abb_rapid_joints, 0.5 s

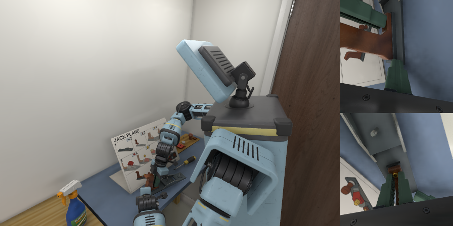R joints 90 20 -113 109 -117 60 -136, 363 -28 38, 13 15 -98, -80 60 -1, 9. L joints 26 40 -55 113 -143 33 -92, 381 59 20, 45 -69 -57, -31 48 -82, 0. Torso joints 508. Base. Camera 20 701 760, 34 -87 -36, -92 -38 6
T_ROB_R: MoveAbsJ [89.9,20.4,-113.2,108.6,-117.4,60.5,-135.7], vmax, fine, tool0;
T_ROB_R: g_MoveTo 8.5;
T_ROB_L: MoveAbsJ [25.6,39.8,-54.9,113.0,-143.2,33.2,-91.8], vmax, fine, tool0;
T_ROB_L: g_MoveTo 0.0;
Set_torso [508.2];
Set_base [0.0,0.0,0.0];

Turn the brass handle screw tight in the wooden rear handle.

T_ROB_R: MoveAbsJ [88.6,20.3,-112.3,108.3,-119.0,61.7,-129.2], vmax, fine, tool0;
T_ROB_R: g_MoveTo 5.8;
T_ROB_L: MoveAbsJ [25.7,39.8,-55.0,112.8,-143.2,33.5,-91.8], vmax, fine, tool0;
